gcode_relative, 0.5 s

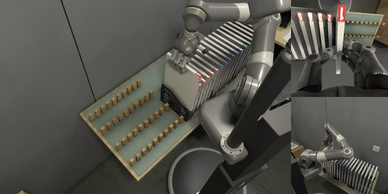R 376 128 416, -3 8 -100, -31 95 8, 10, tips 0 -18 176, 30 15 178, 0 15 177, -30 15 178. Base. Camera -269 612 1261, 53 -23 -82, -42 -91 -2

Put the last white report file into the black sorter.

G91 G1 X3.0 Y1.4 Z-12.7 A0.0 B0.0 C0.0 S0.0
